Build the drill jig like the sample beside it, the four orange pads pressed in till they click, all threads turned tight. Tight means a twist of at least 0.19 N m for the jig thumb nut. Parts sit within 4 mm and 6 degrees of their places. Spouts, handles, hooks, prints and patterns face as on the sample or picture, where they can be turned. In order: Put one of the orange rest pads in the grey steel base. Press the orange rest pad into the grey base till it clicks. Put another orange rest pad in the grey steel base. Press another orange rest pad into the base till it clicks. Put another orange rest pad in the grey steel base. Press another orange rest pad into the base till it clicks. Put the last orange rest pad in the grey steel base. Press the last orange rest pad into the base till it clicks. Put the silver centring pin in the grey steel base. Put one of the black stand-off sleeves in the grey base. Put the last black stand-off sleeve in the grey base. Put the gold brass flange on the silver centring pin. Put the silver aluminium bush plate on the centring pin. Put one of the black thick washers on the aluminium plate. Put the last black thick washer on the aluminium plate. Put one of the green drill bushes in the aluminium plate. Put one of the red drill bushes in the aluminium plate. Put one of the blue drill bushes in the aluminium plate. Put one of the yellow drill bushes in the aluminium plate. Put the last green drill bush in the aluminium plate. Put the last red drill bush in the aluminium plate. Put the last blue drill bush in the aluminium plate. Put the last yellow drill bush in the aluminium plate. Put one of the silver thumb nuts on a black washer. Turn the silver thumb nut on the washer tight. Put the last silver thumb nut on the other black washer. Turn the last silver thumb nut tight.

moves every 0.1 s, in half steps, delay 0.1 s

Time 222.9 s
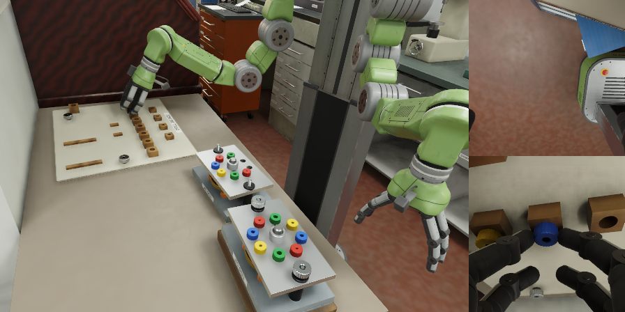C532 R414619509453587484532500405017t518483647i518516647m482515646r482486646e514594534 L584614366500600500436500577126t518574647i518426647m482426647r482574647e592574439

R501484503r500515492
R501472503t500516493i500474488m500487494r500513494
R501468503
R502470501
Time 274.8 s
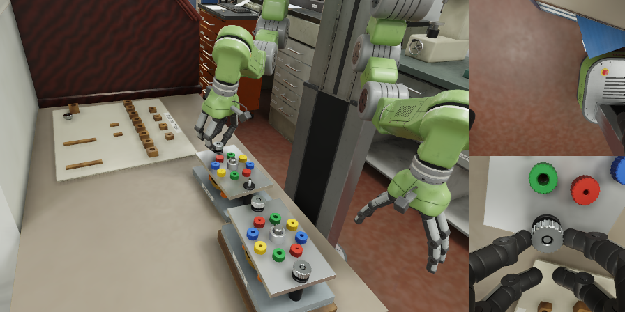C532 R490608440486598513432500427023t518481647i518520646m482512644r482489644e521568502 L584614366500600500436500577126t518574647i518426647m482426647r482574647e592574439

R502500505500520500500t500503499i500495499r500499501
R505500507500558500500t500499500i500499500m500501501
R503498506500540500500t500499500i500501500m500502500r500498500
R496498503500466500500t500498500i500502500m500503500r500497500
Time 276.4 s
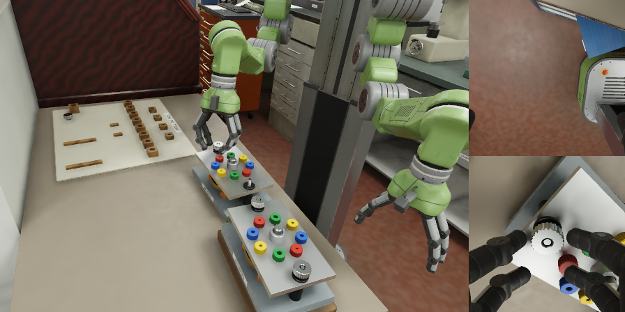C532 R492608433495598482597500476032t518476647i518525647m482523646r482477646e522569513 L584614366500600500436500577126t518574647i518426647m482426647r482574647e592574439

R515498506500376500500
R513498510500374500500
R514500512500374500500
R510498515500374500500e486476476
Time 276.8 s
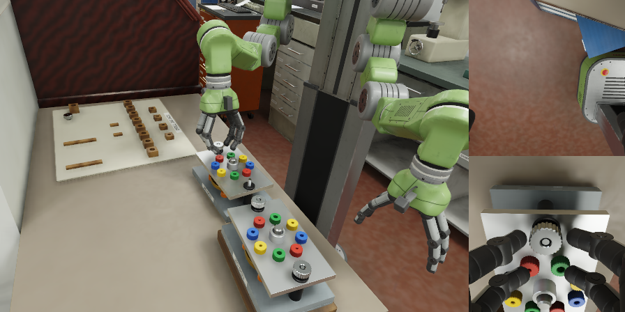C532 R496608434511598485580500560032t518476647i518525647m482523646r482476646e520564511 L584614366500600500436500577126t518574647i518426647m482426647r482574647e592574439

R506498517500376500500
R504498518500376500500
R499498518498374499500e491472474
R496498519498374499500e494480474
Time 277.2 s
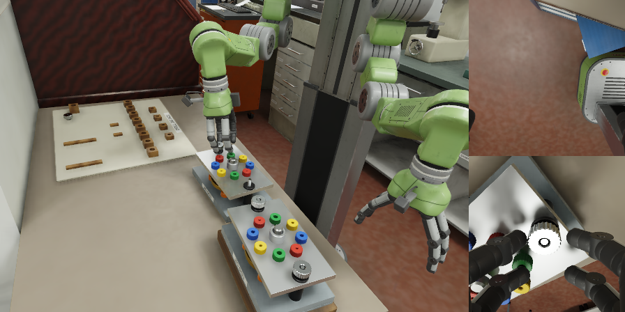C532 R497608437519598500504500600032t518476647i518525647m482523646r482476646e518557507 L584614366500600500436500577126t518574647i518426647m482426647r482574647e592574439

R493500517500374500500
R492498514500376500500e504480481
R490500513500376500500t500506500i500495500m500496500r500504500e506492485
R487498511500374500500
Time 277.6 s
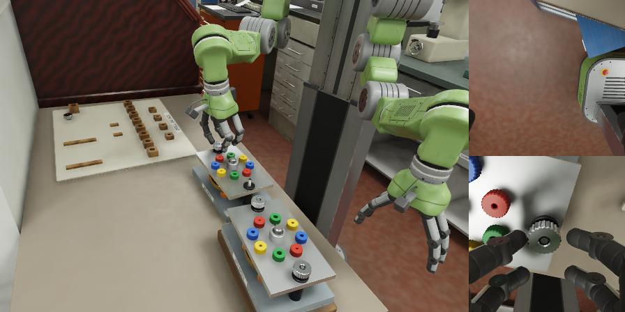C532 R496608440514598513433500574032t518476647i518525647m482523646r482476646e517553502 L584614366500600500436500577126t518574647i518426647m482426647r482574647e592574439

R490496506500426500500i500495500r500504500e505496496
R501500503500520500500t500502499i500498499
R510500499500592500500t500507497i500491497m500492497r500508497
R512498495500618500500t500512495i500485494m500486495r500514495
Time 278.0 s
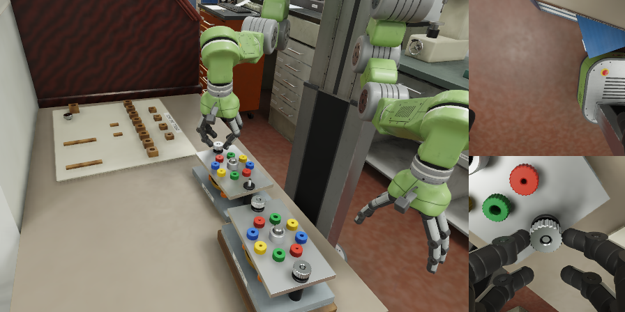C532 R495608441505598519404500527025t518480647i518521647m482520646r482480646e518553502 L584614366500600500436500577126t518574647i518426647m482426647r482574647e592574439

R511500492500622500500t500513495i500484494m500486494r500514494e492526509 Le499498497
R508498491499622502500t501515495i500483494m500488496r500512496
R504498489499622502500t501513496i500485495m500495499r500505499e499528518 Le500498500
R501498489500622500500t501512496i500487496m500500501r500500501
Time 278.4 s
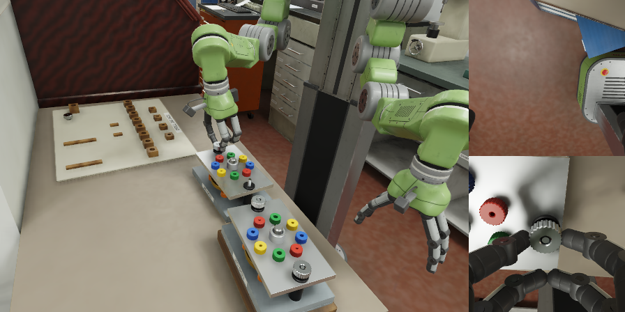C532 R497608439517598509457500590022t518480646i518519646m482507641r482493641e517559503 L584614366500600501436500577126t518574647i518426647m482426647r482574647e592574439

R497498489500622500500t500509497i500490497m500503501r500497501
R494500490500622500500t500507498i500493498m500505502r500495502
R491500492499622502500t500506498i500495498m500507502r500493502
R488500493499622502500t500505499i500496499m500507503r500493503
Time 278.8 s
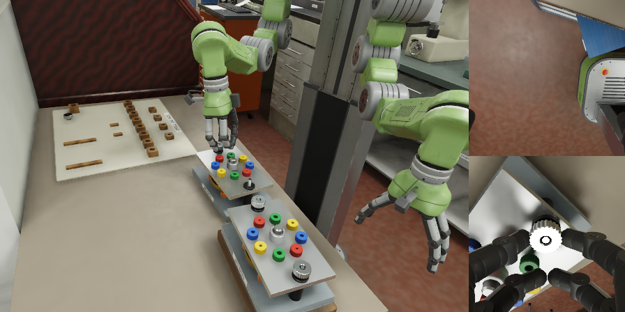C532 R497608435518598493540499592023t518480647i518519646m482509643r482491643e517568507 L584614366500600500436500577126t518574647i518426647m482426647r482574647e592574439

R487500495500620500500t500504499i500498499m500506502r500494502
R485500498500622500500i500497499
R485500503500622500500
R486500504499622502500
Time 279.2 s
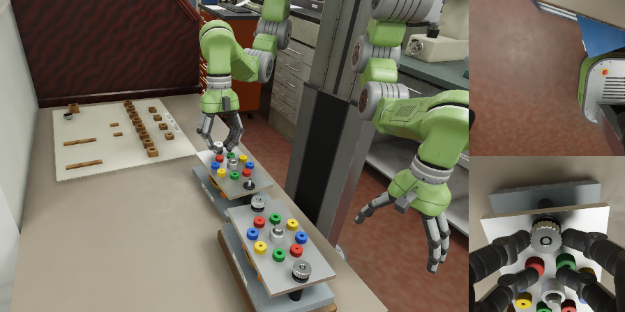C532 R494608433506598482596500529024t518480647i518520646m482516645r482484645e519578509 L584614366500600500436500577126t518574647i518426647m482426647r482574647e592574439

R487500507500622500500t501505498i500495499m500499500r500501500e513508498
R487498511500622500500i500494498e508504493
R490498510500594500500i500493498m500498499r500502499
R494500506499548502500
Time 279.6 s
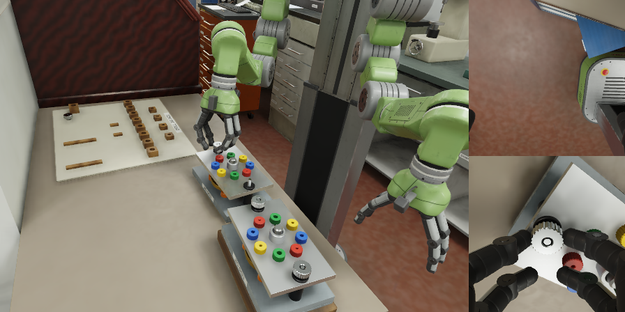C532 R491608433490598484584500446024t518481647i518521647m482516645r482484645e521581508 L584614366500600500436500577126t518574647i518426647m482426647r482574647e592573439

R498498503500514500500i500492498
Ri500493498
Rt500503499m500501501r500499501
hold
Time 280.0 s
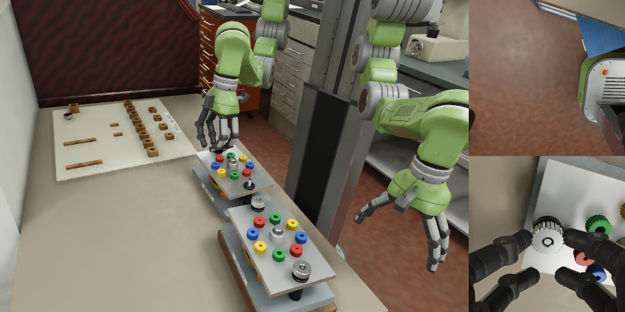C532 R490608434487598486571500429024t519481647i518521647m482514644r482485645e521581507 L584614366500600500436500577126t518574647i518426647m482426647r482574647e592574439

R497500505500522500500t500507498i500488497m500496499r500504499
R495500509500560500500t500513495i500481493m500487495r500513495
R493498512500590500500t500516493i500475490m500483492r500517492
R494498515500602500500t500519492i500471487m500482491r500518491
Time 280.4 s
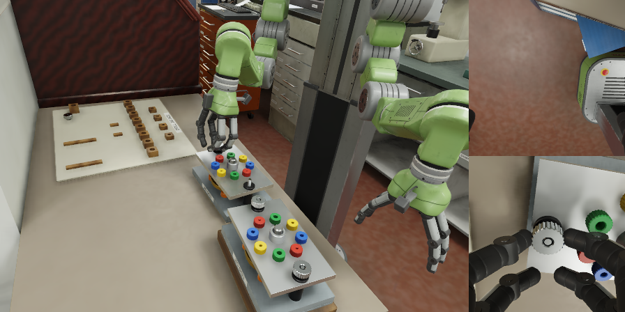C532 R490608435485598489557500418023t519482647i518521646m482511644r482488644e521581507 L584614366500600500436500577126t518574647i518426647m482426647r482574647e592574439

R496498511501582503500t500522490i500467484m500483491r500517491
R496498507501542503500t500525488i500463480m500480488r500520488
R497498505500512500500t500528485i500459476m500477485r500523485
Rt500531483i500456473m500474482r500527482
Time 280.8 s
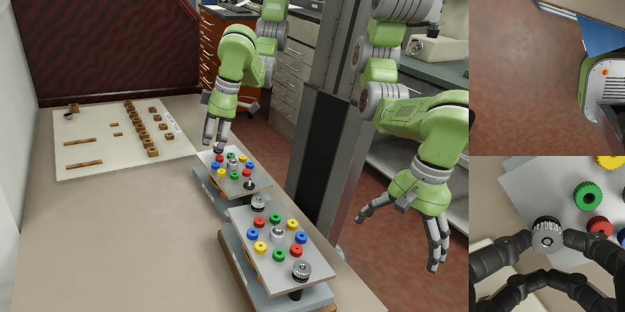C532 R489608436481598499507500400021t519482646i518520646m482505641r482495641e522579504 L584614366500600500436500577126t518574647i518426647m482426647r482574647e592574439

Rt500532481i500455470m500472480r500528480
R499498506500520500500t500532482m500472481
R499498511500560500500
R501498514500590500500
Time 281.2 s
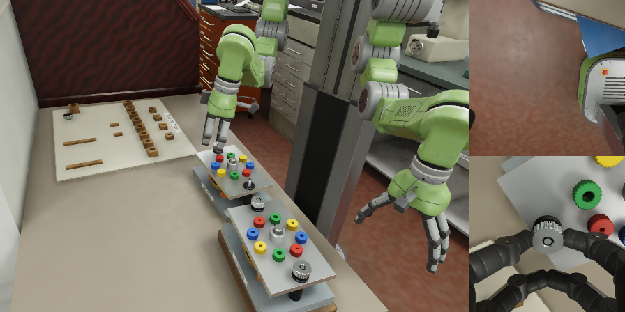C532 R489608437481598500500500400020t518483646i518519646m482505641r482495641e521579504 L584614366500600500436500577126t518574647i518426647m482426647r482574647e592574439

R503498515500602500500
R502496513499582502500
R500496509499544502500
hold
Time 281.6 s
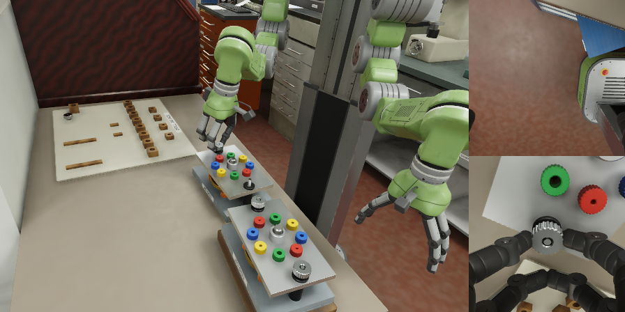C532 R490608439485598511442500419020t518483646i518519645m482505641r482495641e521571502 L584614366500600500436500577126t518574647i518426647m482426647r482574647e592574439

R497496505500502500500
hold
hold
hold
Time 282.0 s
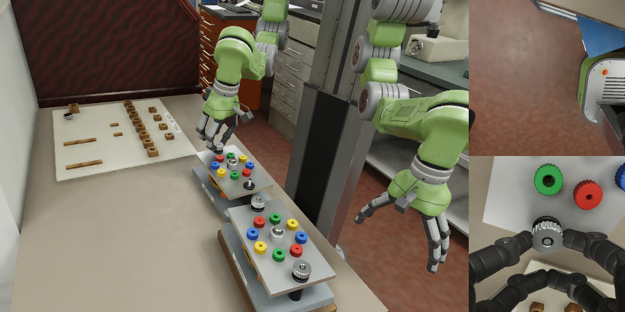C532 R490608439485598512437500422020t518483646i518519645m482505641r482495641e521570502 L584614366500600500436500577126t518574647i518426647m482426647r482574647e592574439

R502498508500546500500
R505498512500586500500
R503496511500572500500
R501496507i500456472
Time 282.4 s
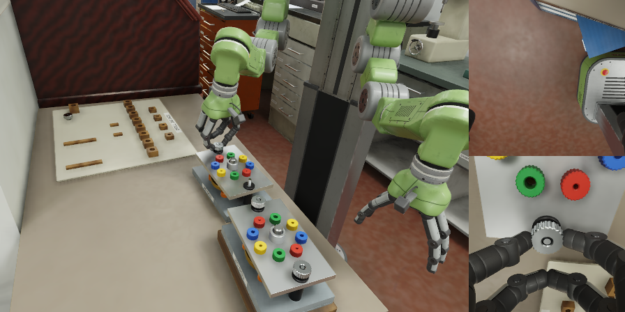C532 R491608440490598517414500449020t517483646i518519645m482505641r482495641e520566501 L584614366500600500436500577126t518574647i518426647m482426647r482574647e592574439

hold
hold
Rt501525487i500465481m500478486r500522486
R500494500t500509497i500487496m500492496r500508496
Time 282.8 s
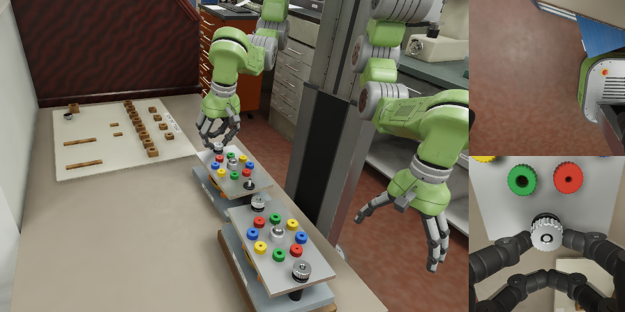C532 R491608441491598518411500454020t518483646i518519645m482505641r482495641e520565501 L584614366500600500436500577126t518574647i518426647m482426647r482574647e592574439

Rt499499500i500500501m500500501r500500501e500492500
Rt500499500i500501500m500501500r500499500
R501496503t500499500i500502500m500501500r500499500
Rt500499499i500502499m500502499r500498499
